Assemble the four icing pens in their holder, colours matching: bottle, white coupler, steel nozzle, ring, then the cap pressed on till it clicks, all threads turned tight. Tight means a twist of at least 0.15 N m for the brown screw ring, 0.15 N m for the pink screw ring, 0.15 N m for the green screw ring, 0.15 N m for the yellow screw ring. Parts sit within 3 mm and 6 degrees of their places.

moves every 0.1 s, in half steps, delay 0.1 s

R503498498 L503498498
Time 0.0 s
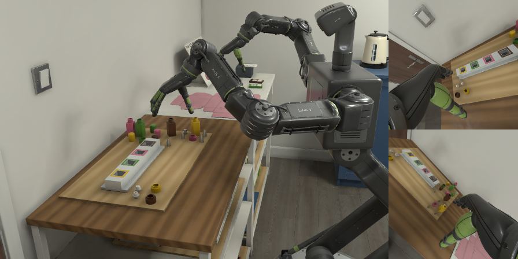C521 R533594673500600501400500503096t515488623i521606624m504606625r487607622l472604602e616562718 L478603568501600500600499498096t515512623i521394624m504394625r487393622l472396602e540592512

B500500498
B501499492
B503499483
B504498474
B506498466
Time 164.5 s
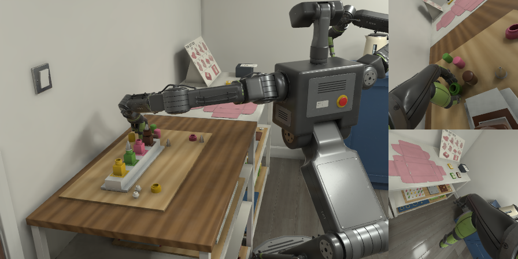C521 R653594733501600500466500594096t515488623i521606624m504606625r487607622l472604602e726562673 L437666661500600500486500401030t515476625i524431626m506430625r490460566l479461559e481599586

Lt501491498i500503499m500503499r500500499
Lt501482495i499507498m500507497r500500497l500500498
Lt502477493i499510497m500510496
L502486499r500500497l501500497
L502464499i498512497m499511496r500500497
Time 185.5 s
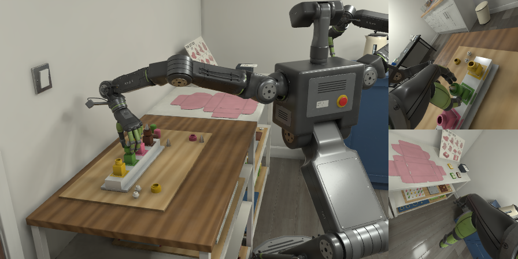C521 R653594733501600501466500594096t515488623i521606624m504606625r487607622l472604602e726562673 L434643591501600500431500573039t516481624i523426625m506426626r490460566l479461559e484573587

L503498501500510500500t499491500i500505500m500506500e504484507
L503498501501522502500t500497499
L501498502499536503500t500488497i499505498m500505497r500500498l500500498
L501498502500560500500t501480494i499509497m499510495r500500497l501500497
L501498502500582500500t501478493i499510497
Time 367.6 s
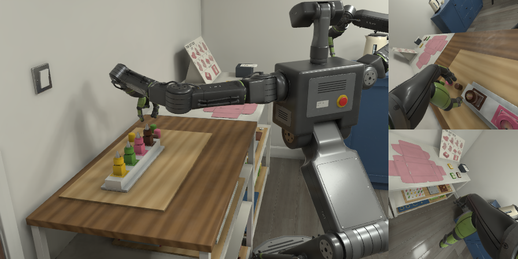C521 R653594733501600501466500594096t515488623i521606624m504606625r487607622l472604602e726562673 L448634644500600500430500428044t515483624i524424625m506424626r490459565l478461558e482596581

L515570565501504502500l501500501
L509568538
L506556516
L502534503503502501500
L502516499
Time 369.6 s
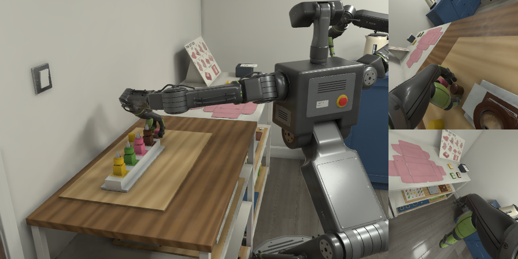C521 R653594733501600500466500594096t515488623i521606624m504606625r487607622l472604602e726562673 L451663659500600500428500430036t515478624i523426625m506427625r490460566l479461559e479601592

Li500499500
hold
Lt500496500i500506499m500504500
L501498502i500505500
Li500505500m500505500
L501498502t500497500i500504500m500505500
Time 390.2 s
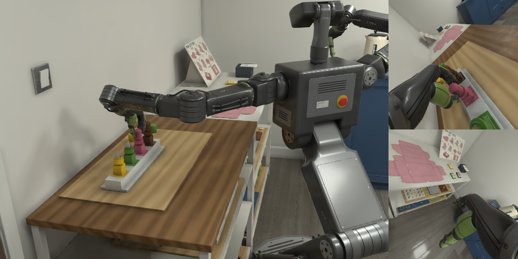C521 R653594733501600501466500594096t515488623i521606624m504606625r487607622l472604602e726562673 L440639612504599513460513409023t514474624i524435625m506436625r490457556l478459551e493597560

L501504502t502490498
Lt502488498i499506498m500506498
Lt502487497i499507498
Lt502486497
hold
Lt501490498i499505499m500505498
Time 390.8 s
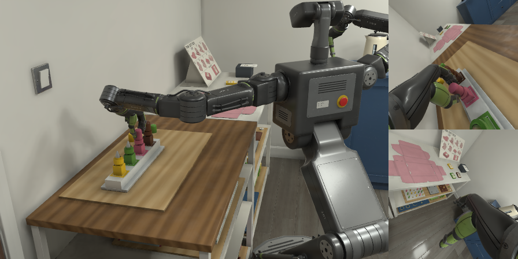C521 R653594733501600501466500594096t515488623i521606624m504606625r487607622l472604602e726562673 L440639612504599513460513409023t515474624i524435625m507436625r490457556l478459551e493597560

L501502502t500497499i500502499m500502499
L501500502t500501500i500499500m500499500
Lt500503500i500497500m500497500
L501494502t500505500i500495500m500495500
L501474502t500508500i500491500m500490500r500500503l500501502
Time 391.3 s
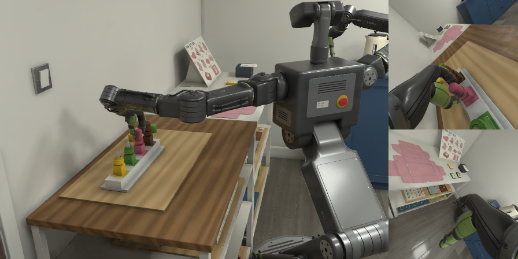C521 R653594733501600501466500594096t515488623i521606624m504606625r487607622l472604602e726563673 L440639612504599512460513409028t514476624i524433625m507434625r490457556l478459551e493597560

L502452506t501505500i500493500r500501504l500502505
L503440522m500495500r500502507l500501504
L506440542498500501500r500501504
L509460571r500500504l501500502
L509486595497500502500t500499500r500500502
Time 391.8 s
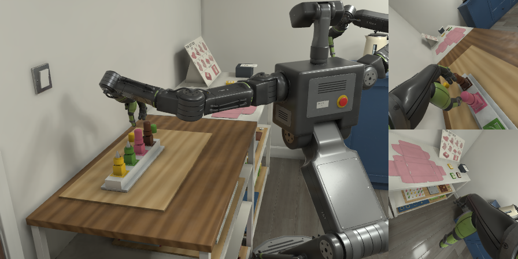C521 R653594733501600501466500594096t515488623i521606624m504606625r487607622l472604602e726562673 L441626618503599512460512409042t515482624i524425625m507425625r490459562l478460556e492596562

L509510610496500501500r500500502l500500502
L509524614496500501500r500500502l500500502
L512536618494500502500
L513542619495500503500r500501501
L513544619495500503500r500501501l500500501
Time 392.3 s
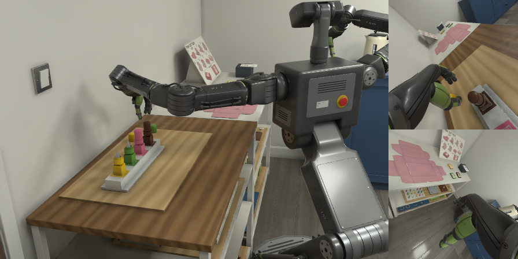C521 R653594733501600501466500594096t515488623i521606624m504606625r487607622l472604602e726562673 L443632648503600507460507409041t515481624i524425625m507425625r490459565l478460559e485596575

L513544619495500503500
L511544616495500503500l501501501
L510544611497500502500
L512546603496500501500e489508587
L510546590497500502500
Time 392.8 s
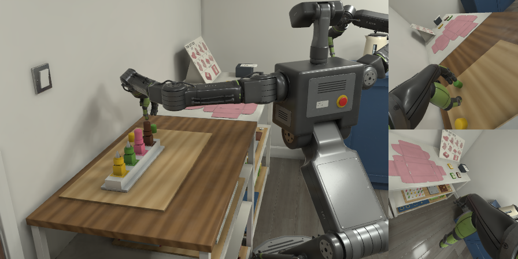C521 R653594733501600501466500594096t515488623i521606624m504606625r487607622l472604602e726562673 L445645679501600502460502408041t515481624i524425625m507425625r490460566l479461560e479599597

L508540569
L506538544498500501500
L502524521
L501514504
L501506497
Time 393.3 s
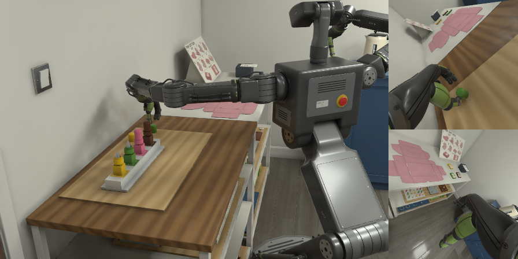C521 R653594733501600500466500594096t515488623i521606624m504606625r487607622l472604602e726562673 L446655692501600500460500408041t515481624i524425625m507425625r490460566l479461560e478602613

hold
hold
L502498499
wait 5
L502496496
hold
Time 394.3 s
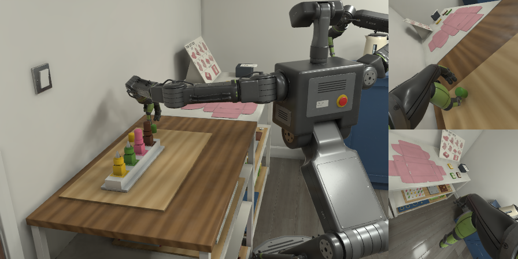C521 R653594733501600500466500594096t515488623i521606624m504606625r487607622l472604602e726562673 L446656692501600500460500408041t515481624i524425625m507425625r490460566l479461560e478602613

hold
hold
L499514496
L498530494
L499536496
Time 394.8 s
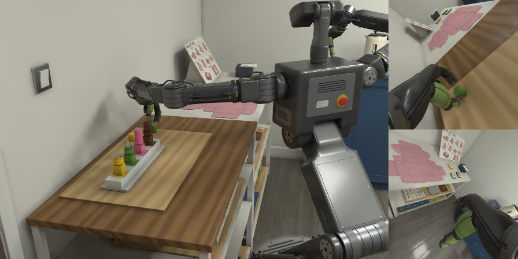C521 R653594733501600500466500594096t515488623i521606624m504606625r487607622l472604602e726562673 L446658691500600500460500408041t515481624i524425625m507425625r490460566l479461560e478602612

L501528497
L500516500
hold
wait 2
Lt500495500i500504500m500504500
hold
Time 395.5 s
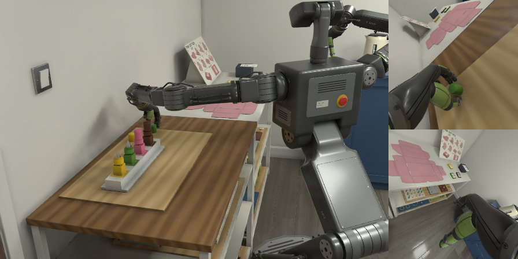C521 R653594733501600500466500594096t515488623i521606624m504606625r487607622l472604602e726562673 L446664691500600500460500408041t515481624i524425625m507425625r490460566l479461560e478605613

Li500504500m500504500
Lt500496500i500504500m500504500
Li500504500m500504500
Lt500496500i500504500m500504500
Lt500496500i500504500m500504500
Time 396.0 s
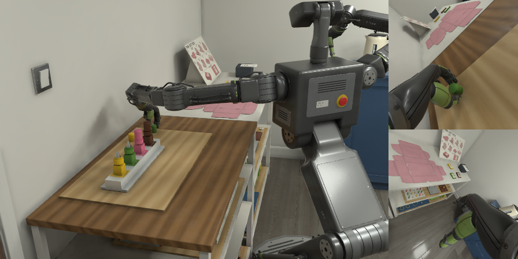C521 R653594733501600500466500594096t515488623i521606624m504606625r487607622l472604602e726562673 L446663691500600500460500408028t515475624i524431625m507431625r490460566l479461560e478605613

Lt500499500i500504500m500501500
Li499500500
Lt500494498i499501499m499502499r500500499l500500499
Lt501488497i499503499m499505499r500500497l500500498
Lt501485496i499506498m500507498l501500497
